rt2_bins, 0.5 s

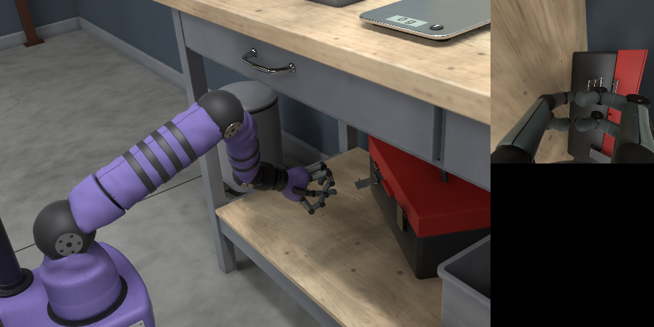R 747 65 318, 85 -26 -47, 45 -14 88, 0, tips 0 0 147, 18 11 108, -18 11 108, -18 -11 108. Camera -58 -991 1176, 41 77 -49, 84 -52 -12

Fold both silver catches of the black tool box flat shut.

0 171 106 123 128 128 128 255 128 128 128 128 128 128 128 128 128 128 128 128
